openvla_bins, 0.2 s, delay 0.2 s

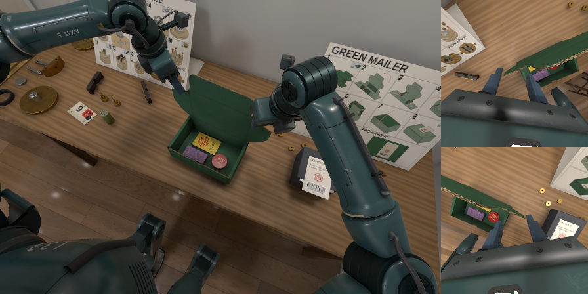R 114 -58 506, -7 18 98, 98 -16 10, 50. L -121 -180 557, 21 32 93, 42 83 -38, 51. Base. Camera 648, 3 -43 -90

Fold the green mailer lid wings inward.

128 130 139 128 128 128 116 127 135 138 128 128 128 117 128 128 128
